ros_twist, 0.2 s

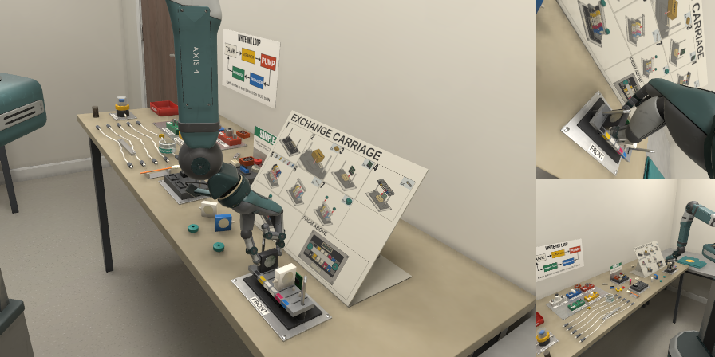R 184 -481 73, -27 -25 -93, 66 -75 1, 23, tips 16 20 124, 15 70 125, 7 45 65. Base. Camera -479 -528 541, 90 8 -42, 12 -99 7

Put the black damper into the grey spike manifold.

twist: {linear: {x: 0.000, y: 0.000, z: 0.000}, angular: {x: 0.00, y: 0.00, z: 0.00}}
gripper: {position: 0.008}
thumb: {thumb_x: -0.001, thumb_y: -0.005, thumb_z: 0.000}
index: {index_x: 0.000, index_y: 0.000, index_z: 0.000}
middle: {middle_x: 0.000, middle_y: 0.000, middle_z: 0.000}
cmd_vel: {linear: {x: 0.000, y: 0.000}, angular: {z: 0.00}}
